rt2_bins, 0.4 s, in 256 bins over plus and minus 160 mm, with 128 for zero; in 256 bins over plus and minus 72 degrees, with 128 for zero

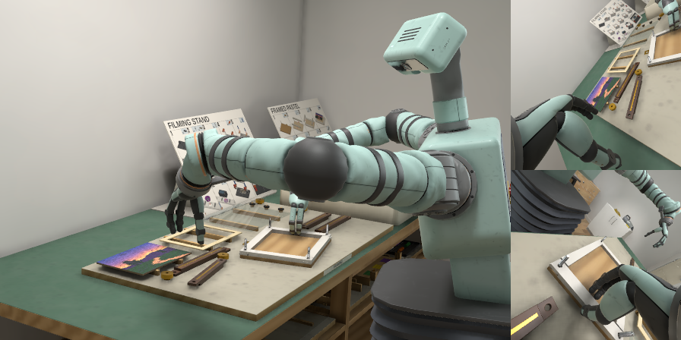R 442 -250 41, 0 1 -100, -9 100 1, 22, tips 13 23 105, 18 58 106, 3 57 106. L 530 253 156, -5 -9 -100, -82 57 -1, 70, tips 13 2 104, 18 -80 105, 3 -81 105. Base. Camera 9 1481 560, 30 -93 -20, -95 -31 4

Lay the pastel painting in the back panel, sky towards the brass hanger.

0 144 144 168 130 130 111 40 127 112 128 128 143 128 128 144 128 193 105 108 122 132 148 34 128 128 128 128 128 128 128 128 128 128 128 128
